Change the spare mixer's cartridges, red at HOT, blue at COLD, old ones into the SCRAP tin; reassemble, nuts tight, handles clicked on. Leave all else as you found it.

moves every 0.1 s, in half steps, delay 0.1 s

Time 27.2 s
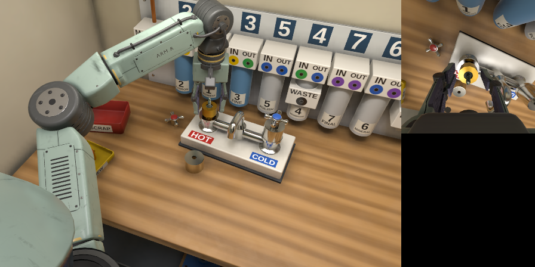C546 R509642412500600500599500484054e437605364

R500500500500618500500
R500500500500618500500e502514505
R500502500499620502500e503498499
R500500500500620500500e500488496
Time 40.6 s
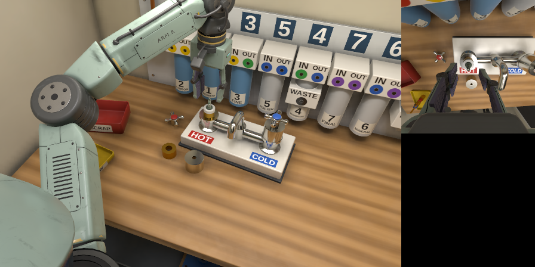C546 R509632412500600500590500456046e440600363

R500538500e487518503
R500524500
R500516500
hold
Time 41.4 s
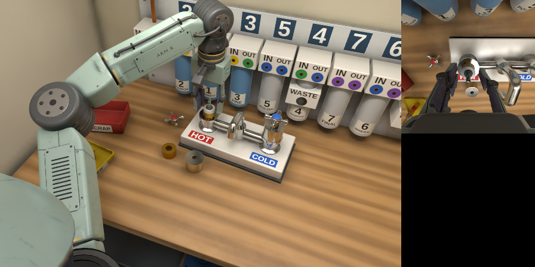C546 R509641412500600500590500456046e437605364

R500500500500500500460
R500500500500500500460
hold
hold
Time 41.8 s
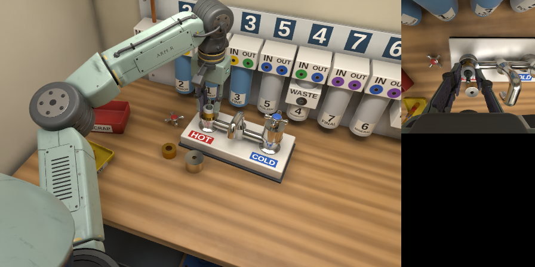C546 R509641412500600500590500456029e437605364

hold
hold
hold
hold
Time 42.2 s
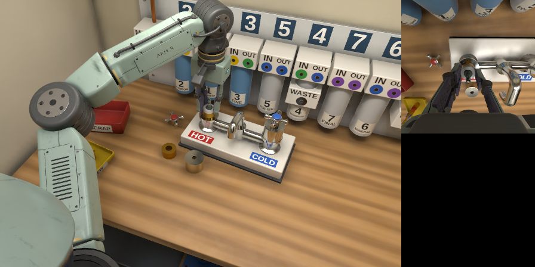C546 R509641412500600500590500456029e437605364

R500484500
R500468500
R500448500
R498440499
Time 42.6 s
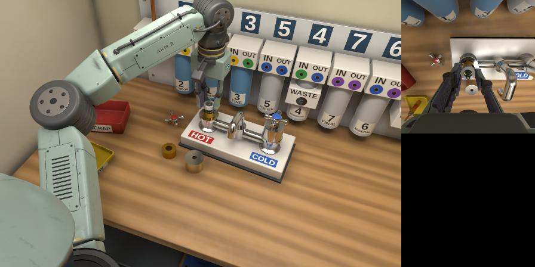C546 R509637412500600500590500456029e438603363

R489446499e507472490
R474464498e490478488
R447486498e463492485
R426508496500502500500e440508485
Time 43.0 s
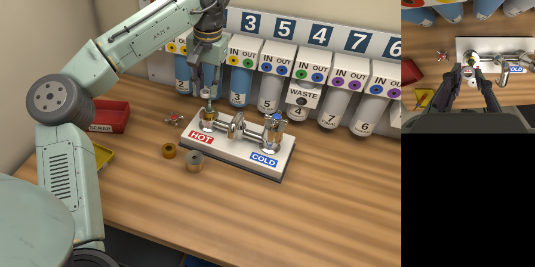C546 R505627412500600500590500456029e439598362

R412530496e421520478
R406546495e416528475
R417564496498502499500e422536476
R428578495
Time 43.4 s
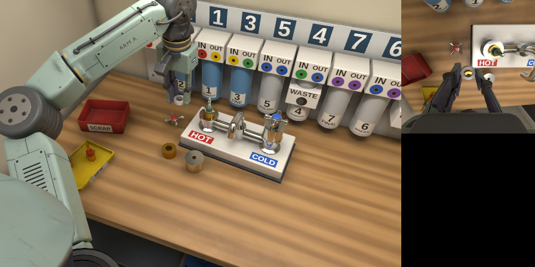C546 R487634411500600501589500455029e423602357

R448592496499502502500
R462598499
R480596499e468546493
R492586498e479538496
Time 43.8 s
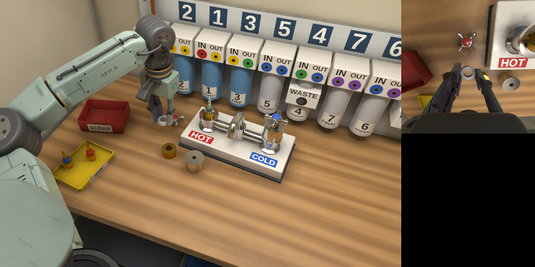C546 R477654411500600500589500454029e411612354

R498560499e487526498
R500540500
R500524500
R500514500500500500517
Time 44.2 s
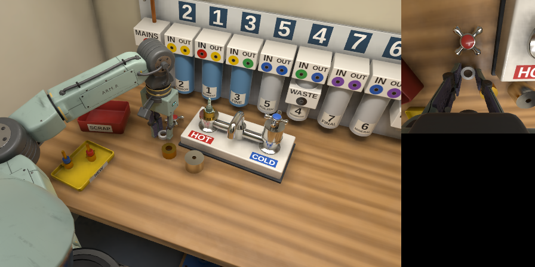C546 R476665410500600500589500454029e408619354

R499506502
hold
hold
hold
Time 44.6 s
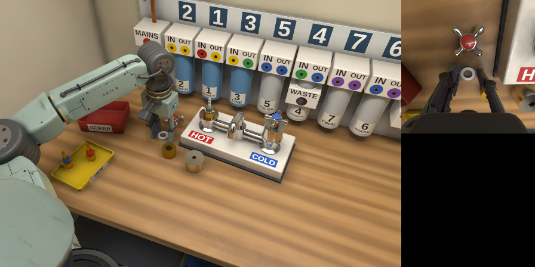C546 R476667411500600500589500454044e408620354

hold
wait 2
R500486500
R500466500
R500442500
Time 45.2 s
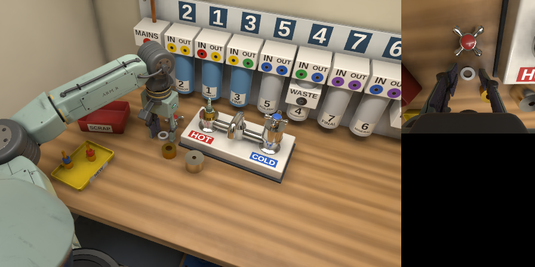C546 R476666411500600500589500454046e408619354

R503424499500500500496e513460497
R513408500e524448501
R528400503e538446508
R546404503500498500500e553448516
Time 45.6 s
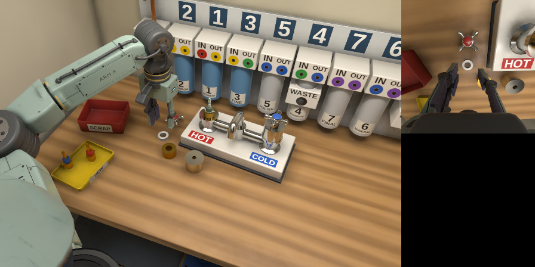C546 R477651411500600500589500454042e411612354

R561414504e562454518
R576432505e574460522
R588444504e582466524
R592462504500498500500e582476524
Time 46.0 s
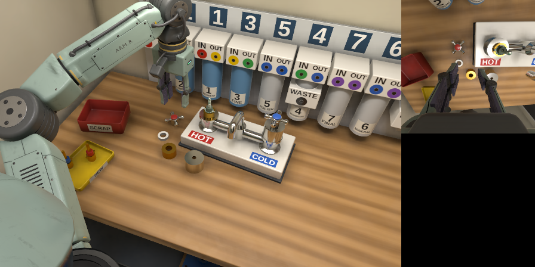C546 R489633411500600500589500454042e423602357

R583482504e572486521
R564502506
R543520504
R520542501
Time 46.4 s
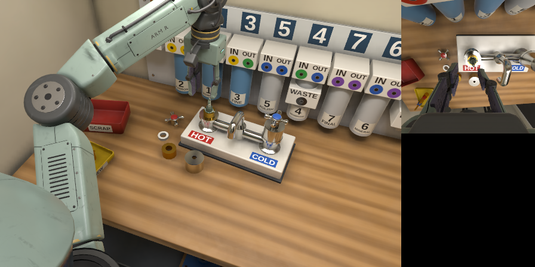C546 R506628412500600500589500455042e439598362

R504556500
R500552500
R500540500500498500500e487516503
R500524500e492502498
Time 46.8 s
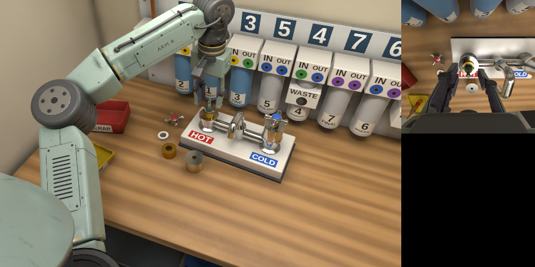C546 R509638413500600500589500455042e438604364

R498512499e494502499
R500506500
hold
hold
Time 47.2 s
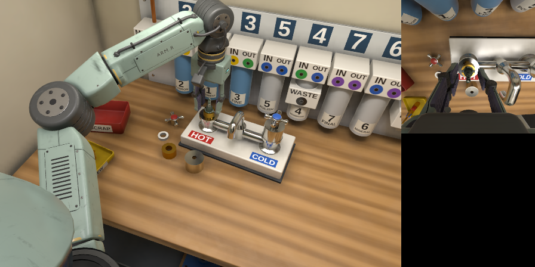C546 R509641412500600500590500456042e437605364

R500498500500500500460
R500498500500500500460
R500500500500500500460
R500500500
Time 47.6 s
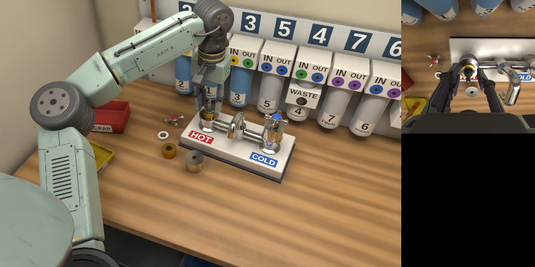C546 R509641412500600500590500456034e437605364

hold
hold
hold
hold
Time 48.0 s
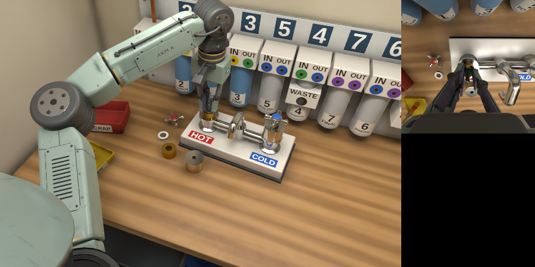C546 R509641412500600500590500456016e437605364

hold
hold
hold
hold
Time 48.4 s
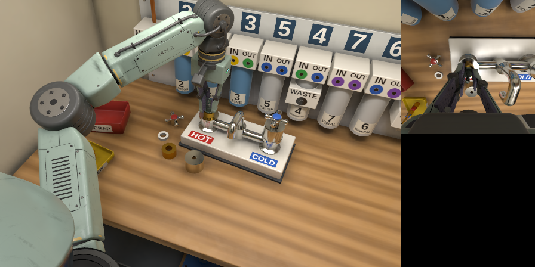C546 R509641412500600500590500456015e437605364

R500490500
R500482500
R500472500
R498468499
R496460500500504500500
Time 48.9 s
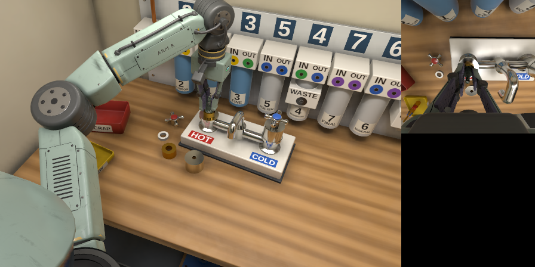C546 R509639413500600500590500456015e438604364

R490452502500508500500
R466454505502512501500e487480486
R440472508502516501500e463490484
R413496512500520500500e442504482
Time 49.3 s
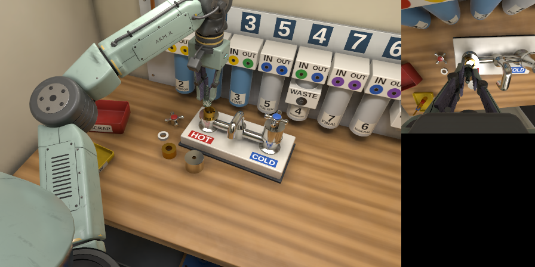C546 R506630413500600500587500451015e438600362

R398504515498520499500e434512480
R393508515498520499500e433514477
R391508516499520502500e437514474
R394510513499520502500e443516475
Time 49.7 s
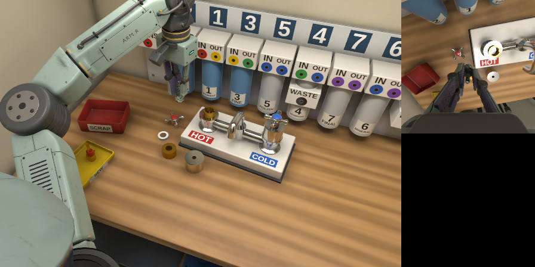C546 R486630416501600500580499440015e425602358

R396514514500520500500e444516474
R396518514500520500500e446504466
R394522513501520503500e449496463
R396526514501518503500e454504467
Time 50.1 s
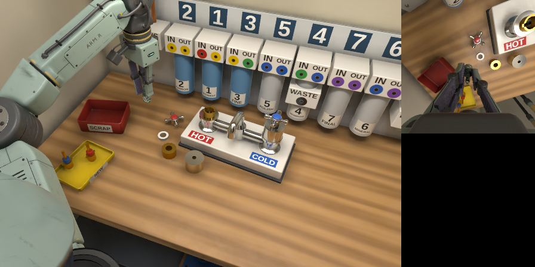C546 R464633419501600500570499428015e413605352

R398534515500518500500e455518473
R415540513500518500500e463526479
R435542509500518500500e471526485
R456536507
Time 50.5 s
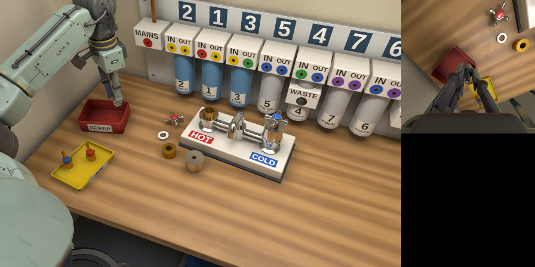C546 R443640422500600500560500420015e403608346

R476530503
R490522502
R496514500
hold
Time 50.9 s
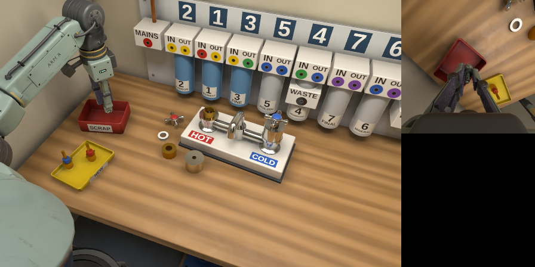C546 R437646423500600500556500417015e400612345

hold
hold
R507512504
R511526505
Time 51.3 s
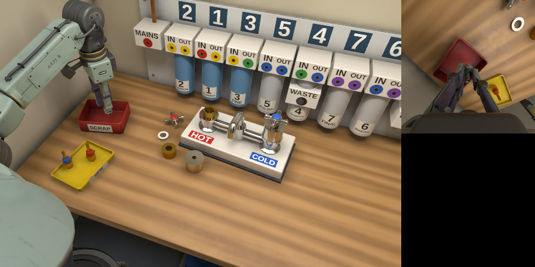C546 R437647423500600500556500417015e400612345

R512542506
R509546505
R505542503e494516499
R502532501
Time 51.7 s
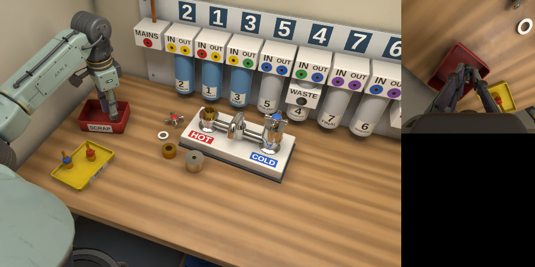C546 R439656424500600500556500417015e400616346

R500520500
R498514499500500500514
hold
hold
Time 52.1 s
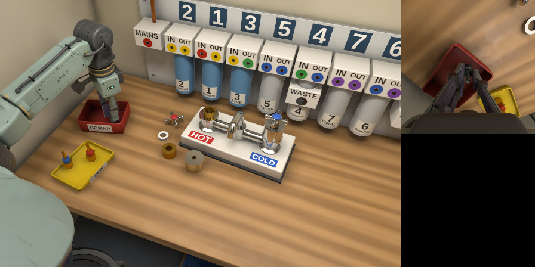C546 R439660424500600500556500417018e399618346

hold
hold
hold
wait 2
R502486501
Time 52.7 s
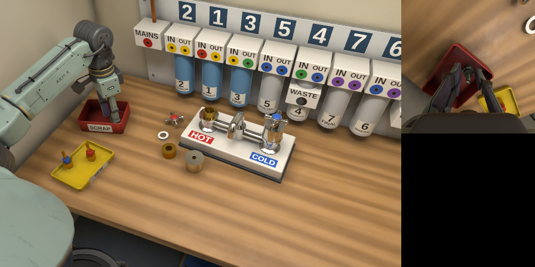C546 R439660424500600500556500417030e399618346

R500468500
R500450500
R499440497500506500500
R497440489500530500500e505456489
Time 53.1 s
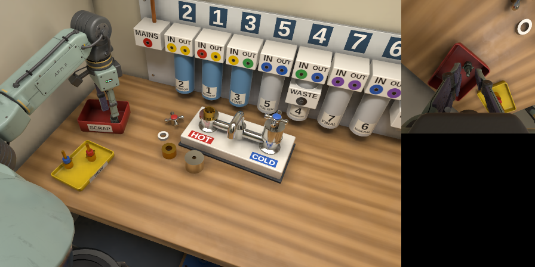C546 R439653424500600500556500417030e400616346

R493452474500558500500e493452474
R484470447500576500500e469474455
R477488421500586500500e448498440
R469498406500588500500e440492420
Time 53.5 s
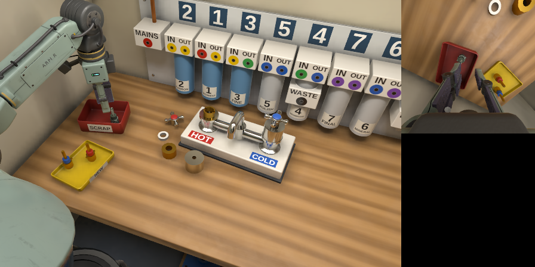C546 R437644416500600500516500401030e398608341

R470504400498588499500e442496416
R474510410498582499500e451510428
R478512424498572499500e463500432
R484514443498544499500e474494444
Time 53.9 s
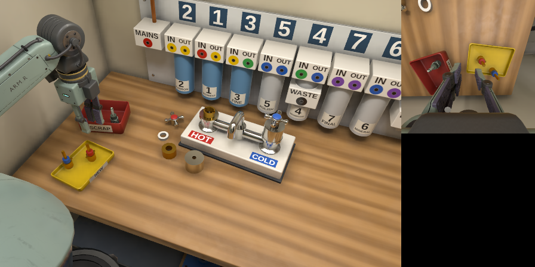C546 R431645397500600501456501410030e386608325

R489510461497518501500e484496465
R495510479e490504484
R497510492e495506493
R499506497e497504496
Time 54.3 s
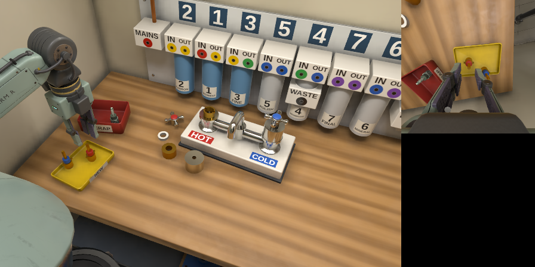C546 R429647390500600500444500417030e382608316

hold
hold
hold
R501512498500500500493
R503528499500502500500
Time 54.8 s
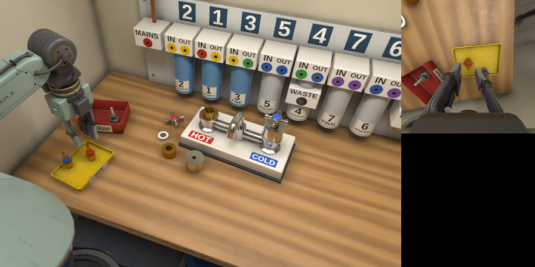C546 R429648390500600500445500417030e382608316

R503544499500504500500
R503550499500504500500e491524495
R501544498e492518494
R499530497
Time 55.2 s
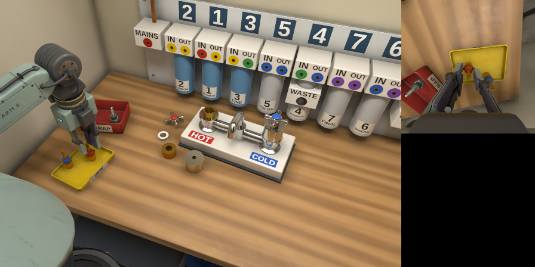C546 R430657389500600500443500418023e380613316

R500520500
R500512500
R500506500
hold
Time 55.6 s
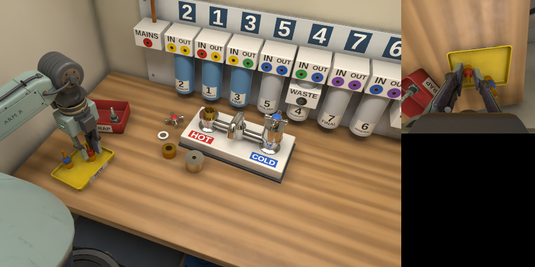C546 R429660389500600500443500418023e380615316

R500502500500500500477
hold
hold
hold
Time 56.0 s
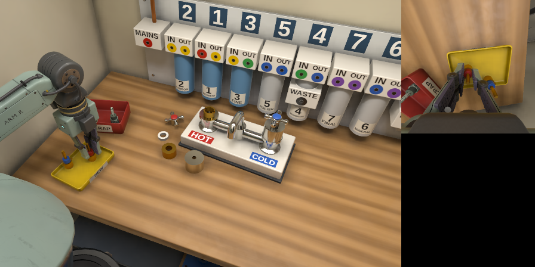C546 R429660389500600500443500418017e380615316

hold
hold
hold
hold
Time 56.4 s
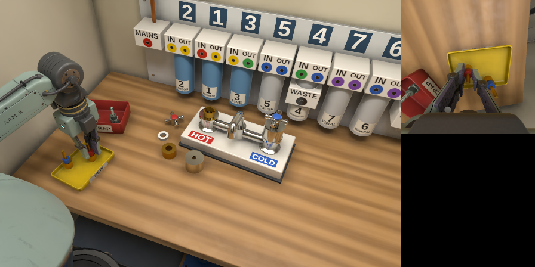C546 R429660389500600500443500418016e380615316

hold
hold
R500488500
R502470501500498500500
R505448503500488500500e510468503
